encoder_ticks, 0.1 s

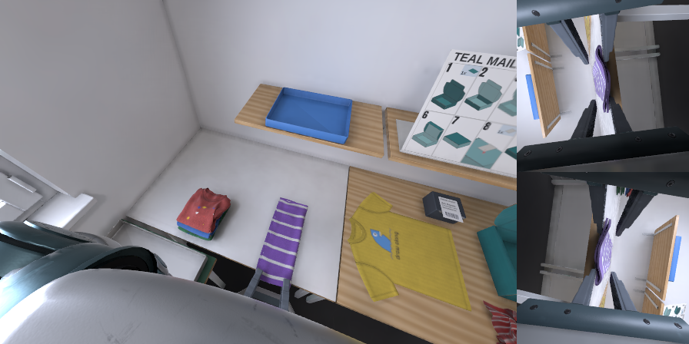R joints 6 18 -112 82 -75 -98 31, 254 -44 804, 98 11 -17, 18 -1 98, 34. L joints 8 21 -114 84 -76 -97 32, 256 65 803, 97 -17 -18, -18 0 -98, 30. Torso joints 931. Base. Head 18 52. Camera 123 23 1649, 58 19 -79, 31 -95 0
2121,2249,774,2980,1195,931,2397,34,2142,2288,747,3005,1186,947,2412,30,931,0,0,2048,2253,2641

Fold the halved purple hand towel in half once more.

2119,2245,775,2970,1195,933,2403,22,2140,2285,748,2996,1187,949,2418,22,931,0,0,2048,2253,2641
